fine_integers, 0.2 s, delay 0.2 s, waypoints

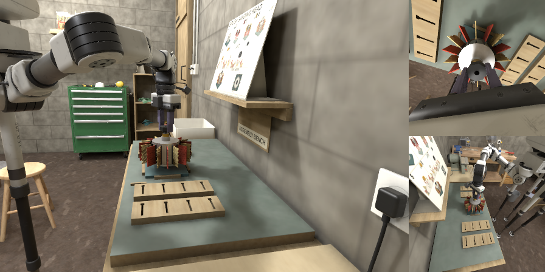R 642 113 190, 0 0 -100, 61 -80 0, 38. Base. Camera 632 -762 377, 17 96 -24, 99 -16 3
64163,11333,18959,29747,10040,0,3801,0,0,0

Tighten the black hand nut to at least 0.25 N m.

64154,11341,18912,30930,-5419,-18,2847,-47,14,0
